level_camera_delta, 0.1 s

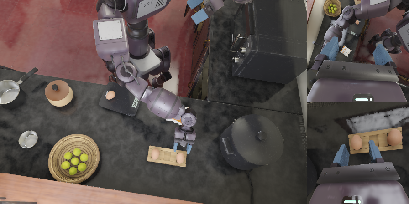R 214 1057 247, -9 74 -66, -99 -1 12, 54. L 198 601 673, -73 66 -18, -5 21 98, 94. Camera 1157, 6 90 42, 100 -7 0

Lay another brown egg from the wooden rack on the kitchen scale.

R507511488499499499500 L500500500
